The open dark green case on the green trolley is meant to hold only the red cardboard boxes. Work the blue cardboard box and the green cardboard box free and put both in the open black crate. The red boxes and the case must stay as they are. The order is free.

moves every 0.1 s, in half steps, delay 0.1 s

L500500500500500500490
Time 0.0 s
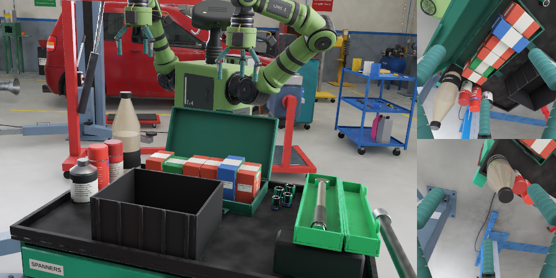C516 R443530582500600500573500432102e441494648 L520541550500600500573500432102e581507575

L489508493497508499500
L471522484493520498472
L446540470489538498500
L420556457484554495473
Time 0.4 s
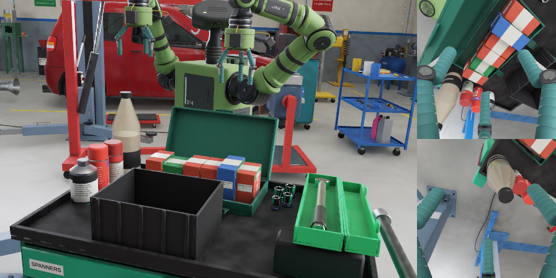C516 R443530582500600500573500432102e441494648 L518542549501600498569498428074e580507574

L402566448479564494500
L394574443477570495474
L392576442475574496500
L392576442475576496474
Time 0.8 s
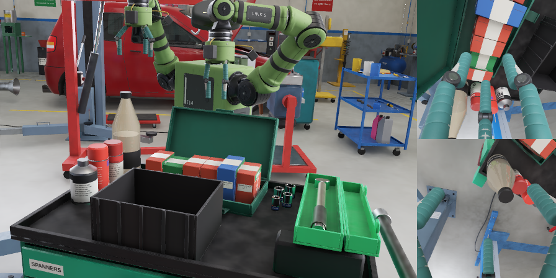C516 R443530581500600500573500432102e441494648 L506551542502599489547490412045e571505568

L392576442475576496500e423510448
L390578444475576496473e425526439
L395584447475576496500e432538436
L405592450475576496500e441542444
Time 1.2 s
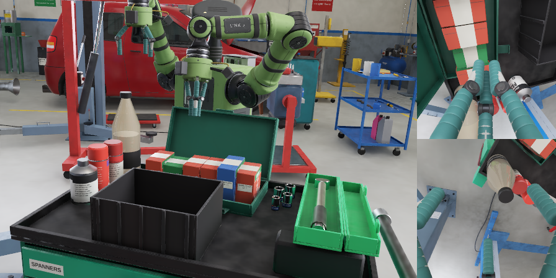C516 R443530582500600500573500432102e441494648 L487564532498597476504476403002e559506560

L423604458480562496500e448540452
L441614469487540498500e454548452
L459610480e464550455
L477598489e475546462
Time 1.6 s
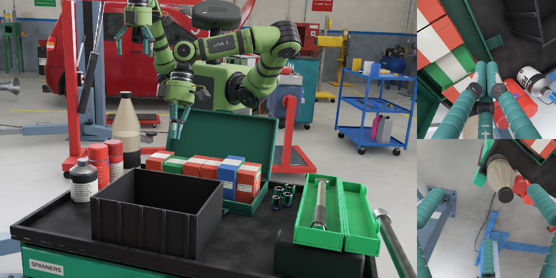C516 R443530582500600500573500432102e441494648 L475580525492594468474467409002e549512552

L489570493
hold
L498516501
L501506502
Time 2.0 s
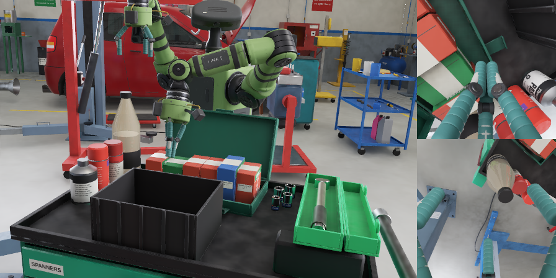C516 R443530581500600500573500432102e441494648 L473590524490594468473466410002e546518547

hold
hold
hold
hold
L500518500
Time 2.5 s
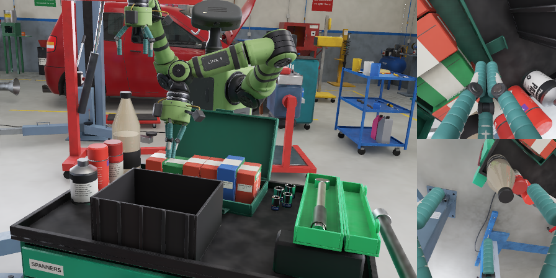C516 R443530582500600500573500432102e441494648 L473591524490594468473466410002e546518547

L503538501
L504556505
L506560511
L508546525
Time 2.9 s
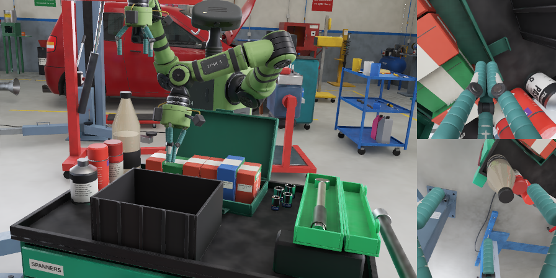C516 R443530582500600500573500432102e441494648 L473595525491594468473466410002e545519546

L513526540
L517510549
L518504553
L513502546
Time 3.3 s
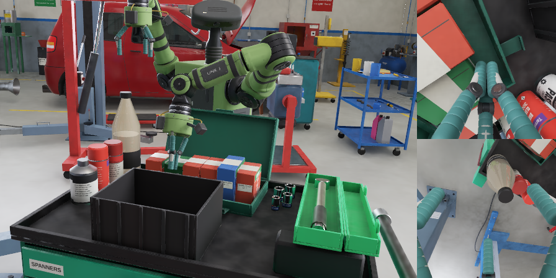C516 R443530581500600500573500432102e441494648 L475601529490594467473466410002e545520545

L512502536
L508500523
L504500511
hold
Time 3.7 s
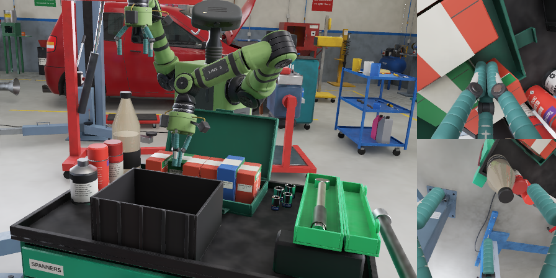C516 R443530582500600500573500432102e441494648 L477601535490594467473466410002e546518546

hold
hold
L499482498
L500462500
L503442516
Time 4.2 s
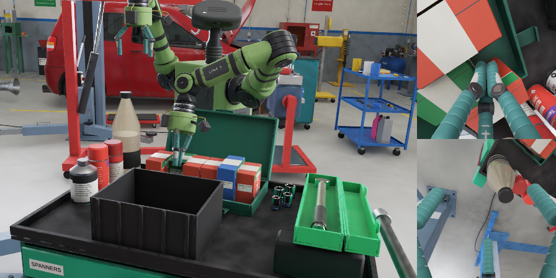C516 R443530582500600500573500432102e441494648 L477601536491594468473466410002e546518546

L512440536500500500524
L519456563
L526476582500500500540e515480518
L525494580500500500540
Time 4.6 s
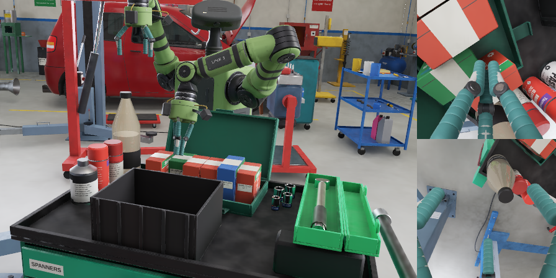C516 R443530582500600500573500432102e441494648 L478592540490594467473466410014e549515549

L522502566500500500540
L514504542500500500531
hold
hold
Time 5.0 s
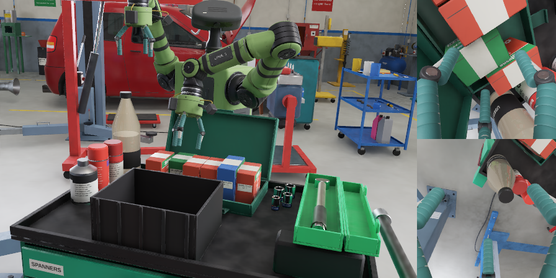C516 R443530582500600500573500432102e441494648 L481592550490594467473466410075e550512551

hold
hold
L500520500
L501538502e483520480
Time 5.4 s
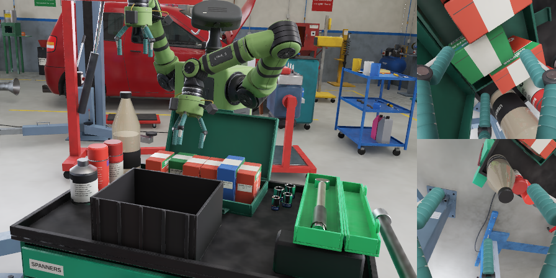C516 R443530582500600500573500432102e441494648 L482592552490594467473466410086e550512552

L501548502e481528475
L500544500e485532473
L499530498e490524482
L500518500500500500482e494516489
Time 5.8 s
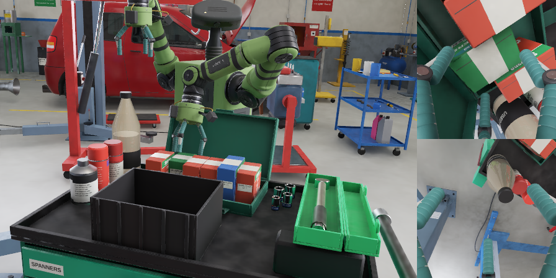C516 R443530581500600500573500432102e441494648 L482598552490594467473466410086e547515549

L500510500
hold
L500504500
hold
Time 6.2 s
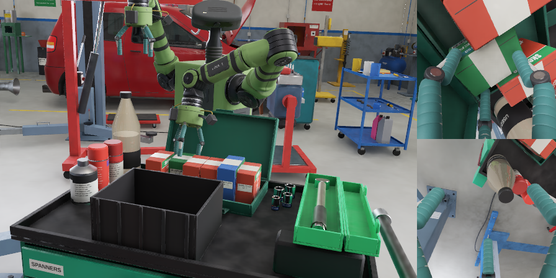C516 R443530582500600500573500432102e441494648 L482600552490594467473466410070e547517547

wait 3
L500482500
L500456500
L499416498
L499386498
L497368491
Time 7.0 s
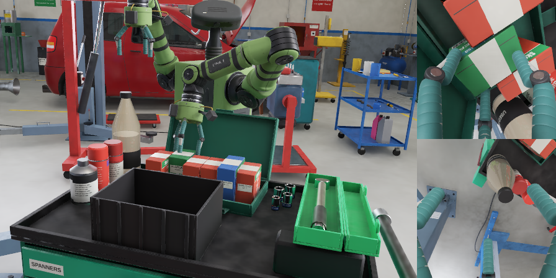C516 R442530581500600500573500432102e441494648 L482597552490594467473466410070e549515549

L492366475e532476525
L481386443
L473414414
L470446405
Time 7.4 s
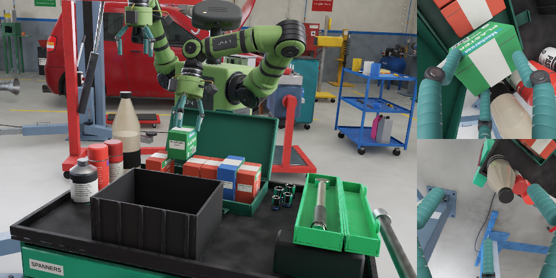C516 R443530582500600500573500432102e441494648 L481575549490594467473466410070e554511553

L475470413
L485486442
hold
L497496491
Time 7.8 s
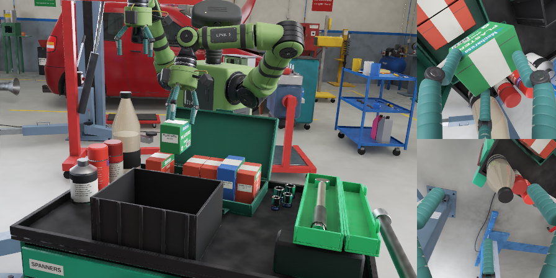C516 R442530581500600500573500432102e441494648 L477568535490594468473467410070e552512552

hold
hold
hold
L495500474
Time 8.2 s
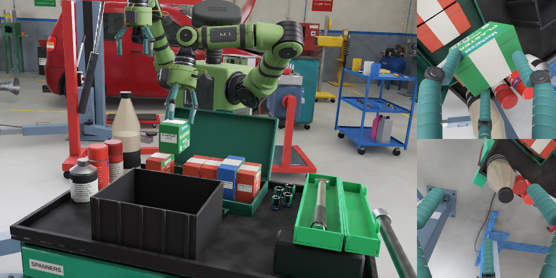C516 R443530582500600500573500432102e441494648 L477568534490594467473466410070e552512552

L492500444
L485500406
L482500377
L478500360
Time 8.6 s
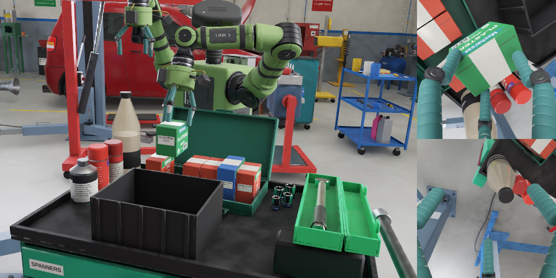C516 R443530582500600500573500432102e441494648 L475568526490594468473466410070e551513551

L477500351
L479500349
L479500349
L479500349
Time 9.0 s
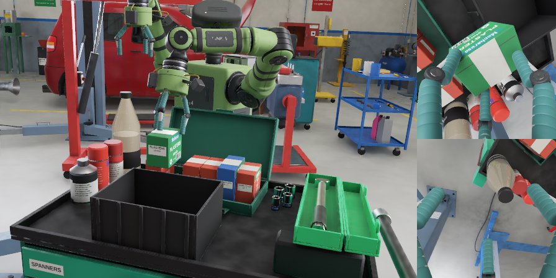C516 R443530581500600500573500432102e441494648 L472568506490594468473467410070e544516547

L479508355
L481540382
L486578414
L492614450
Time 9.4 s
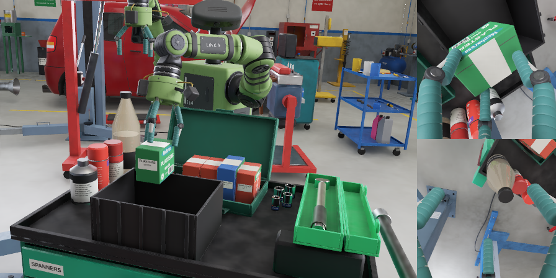C516 R442530581500600500573500432102e441494648 L469571482490594468473467410070e531522544

L497632473
L499628490
L499614498
L500588500
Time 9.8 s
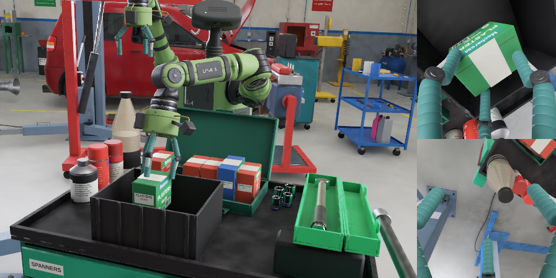C516 R443530581500600500573500432102e441494648 L468590477490594468473466410070e528531540

L501564502
L501538502
hold
hold
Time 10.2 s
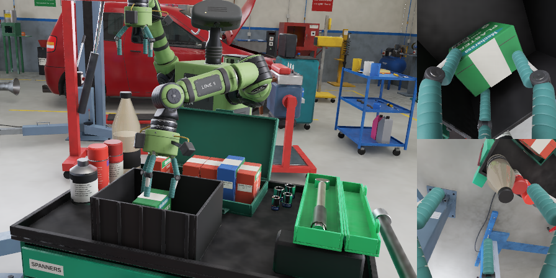C516 R443530581500600500573500432102e441494648 L468600477490594467473466410070e529535538

hold
L500502500500500500516
hold
hold
L500500500
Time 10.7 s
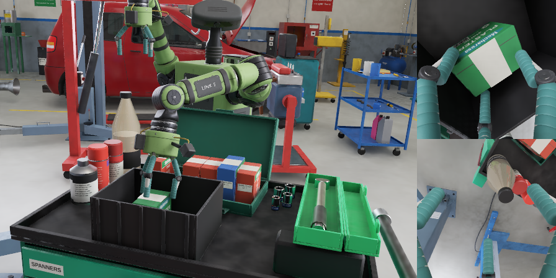C516 R443530582500600500573500432102e441494648 L468600478490594467473466410085e529535538

hold
hold
L500470500
L501440502
L507402508
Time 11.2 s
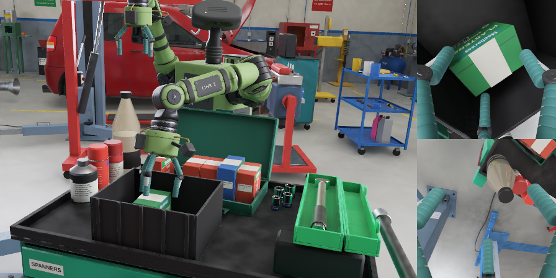C516 R443530581500600500573500432102e441494648 L468599477490594467473466410086e529535538

L520384521
L547402545498500501500e575452515
L575434572496500501500
L597470594494500502500
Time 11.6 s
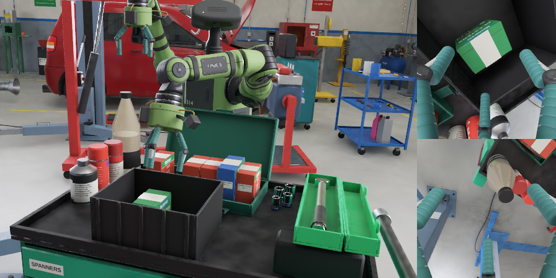C516 R442530582501600500573500432102e441494648 L472583481490594467473465410086e533528541

L609488605494500502500
L611498610494500502500
L610502613
L610504613496500501500
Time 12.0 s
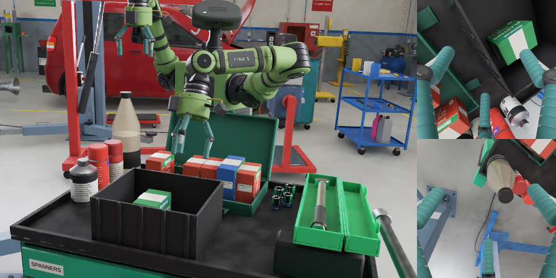C516 R443530582500600500573500432102e441494648 L488580497489592463473461412086e556525544

L609506611496500501500e634582533
L608510609496500501500e623610533
L605516606496500501489
L589522590
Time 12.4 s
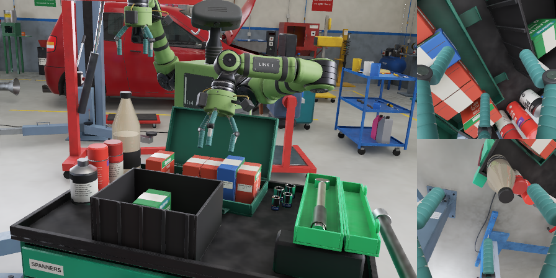C516 R443530582501600500573500432102e441494648 L503581512487591461474459413086e578536550

L568528570
L542524543
hold
L510508509
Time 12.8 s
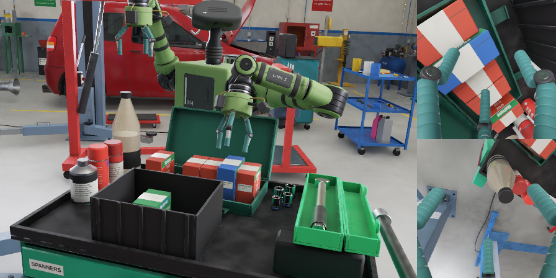C516 R443530582500600500573500432102e441495648 L515584524487590459474457413075e588555553

hold
L501502502499500498500
hold
L500500500
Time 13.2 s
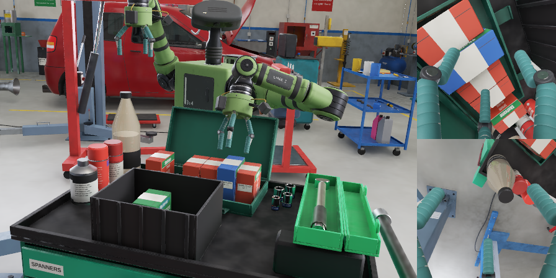C516 R443530582500600500573500432102e441494648 L516585525487591460474458413075e589557554

L500504500
L500520500
L500538500
L500546500
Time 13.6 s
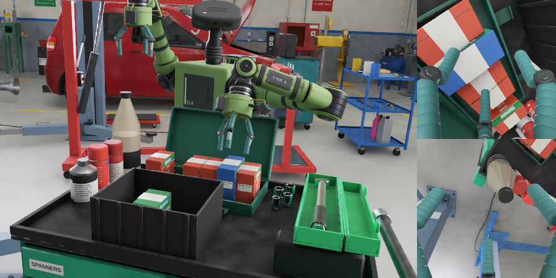C516 R443530582500600500573500432102e441494648 L516586525488590459473457413075e588557554

L500542500
L500530500
L500518500500500500482
L500510500
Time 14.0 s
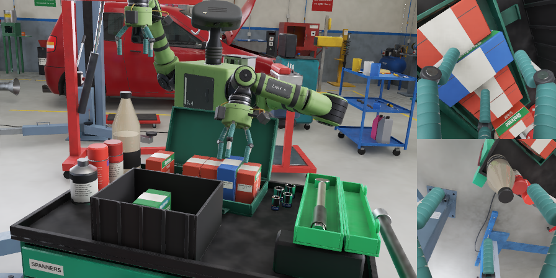C516 R443530581500600500573500432102e441494648 L516592525488591459473458413075e589561554

L500506500
hold
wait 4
L500482500
L500456500
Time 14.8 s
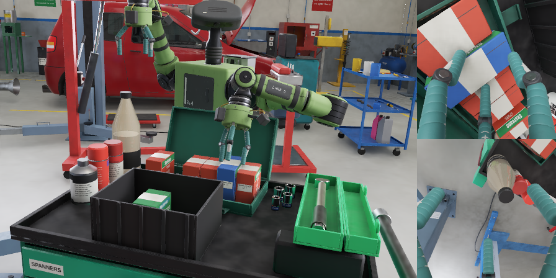C516 R443530582500600500573500432102e441494648 L516593525488590459474457414059e589562554

L499416498
L499384498
L497366491
L492364475
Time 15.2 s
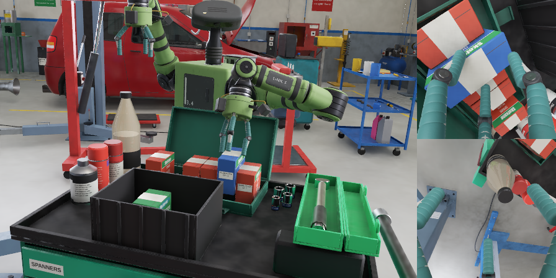C516 R443530581500600500573500432102e441495648 L516586525488591460473458413059e588555554

L481384443e470400498
L471412415
L469444407
L472468417
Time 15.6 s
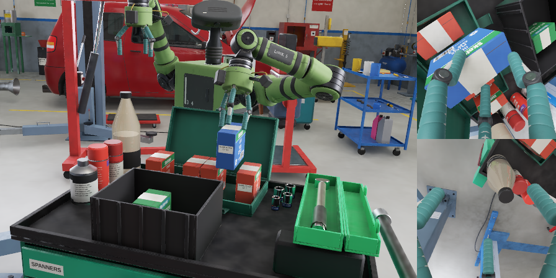C516 R443530582500600500573500432102e441494648 L514565518488591460473458413059e584540553

L483484442
hold
hold
hold
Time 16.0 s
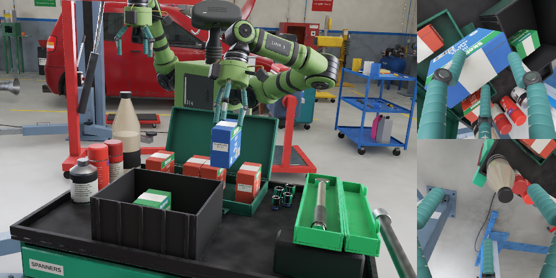C516 R442530581500600500573500432102e441494648 L510561508488591460473458413059e579533552

hold
hold
L483500476
L468498449
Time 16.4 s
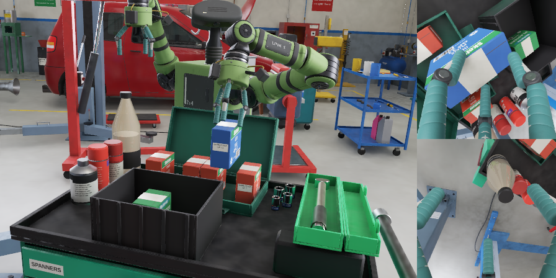C516 R443530581500600500573500432102e441494648 L510561507488591459473458413059e579533552

L446498415
L431498390
L420498375
L417498367
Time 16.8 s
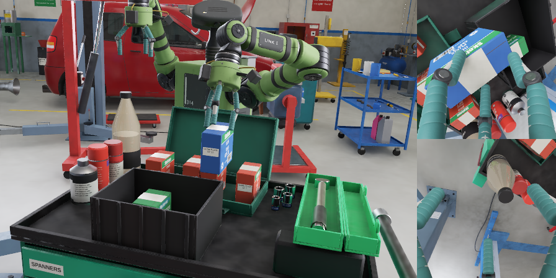C516 R443530582500600500573500432102e441494648 L503561494488591460474458413059e572527550

L417498367
L419502371
L428528387
L440562410
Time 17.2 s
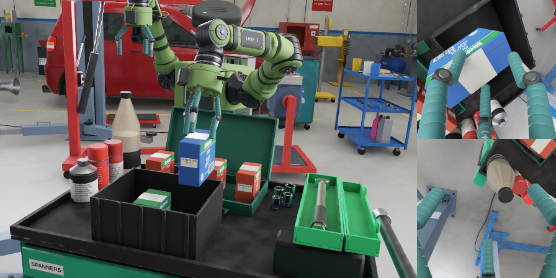C516 R443530581500600500573500432102e441494648 L491561474488591460473459413059e550522545

L461604441
L480630467
L496634487
L501622497
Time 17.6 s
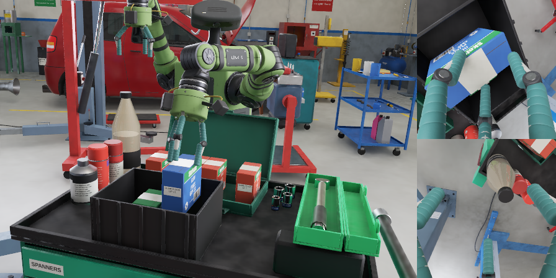C516 R442530581500600500573500432102e441494648 L484573465488591460473458413059e537528541

L501596502
L499570503
L499544503
hold
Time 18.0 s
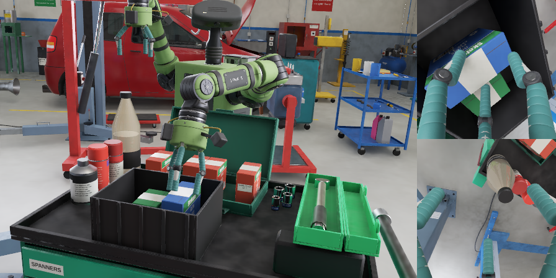C516 R443530581500600500573500432102e441494648 L484590464488591459473457413059e539534538

hold
hold
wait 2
L500500500502500499515
hold
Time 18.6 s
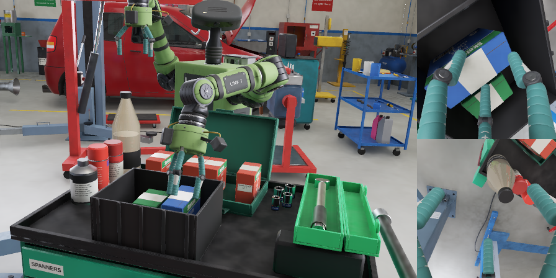C516 R443530582500600500573500432102e441494648 L484593465488590459474457414059e540535538

L500500500
hold
L500490500
L500470500
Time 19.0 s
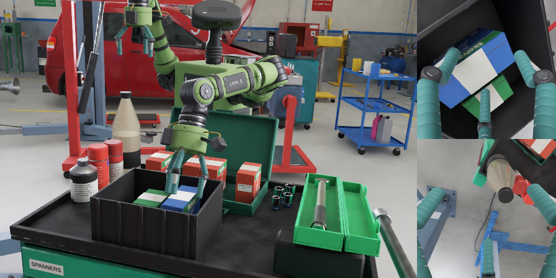C516 R443530582500600500573500432102e441494648 L484593465488591460473458413074e539535538

L501440504
L503410509
L506392517500500500507
L509382527
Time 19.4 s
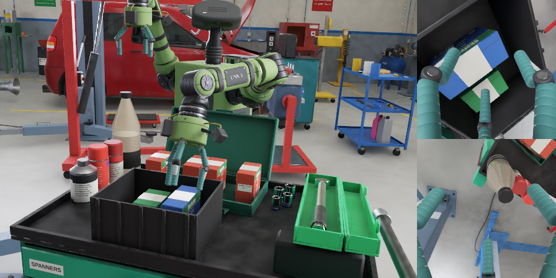C516 R443530581500600500573500432102e441494648 L484586465488591460473458413074e539532539

L510390530500500500524
L510408528
L508434523
hold
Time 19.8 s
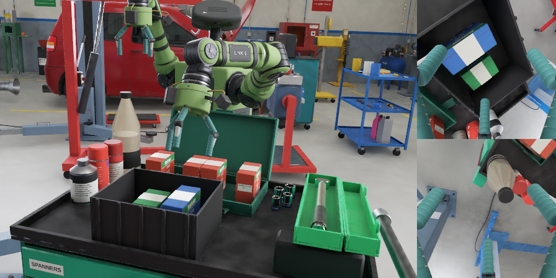C516 R443530582500600500573500432102e441494648 L486569469488591460473458413102e541525542

hold
hold
L500498500
hold
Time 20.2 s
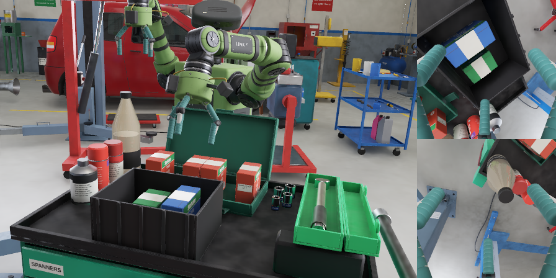C516 R443530582500600500573500432102e441494648 L486565471488591460473458413101e542523543

hold
hold
hold
hold
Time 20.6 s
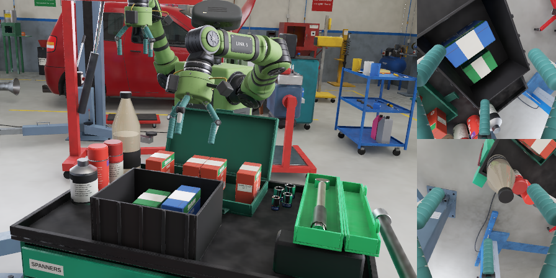C516 R443530582500600500573500432102e441494648 L486564471488591460473458413101e542523543

hold
hold
hold
hold
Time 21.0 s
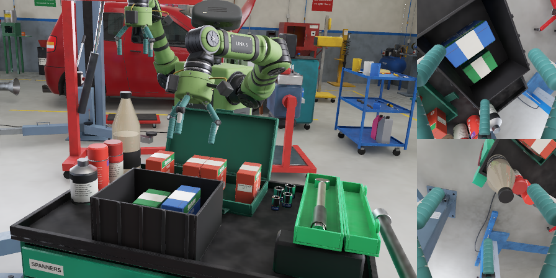C516 R443530582500600500573500432102e441494648 L486564471488591460473458413101e542523543

done
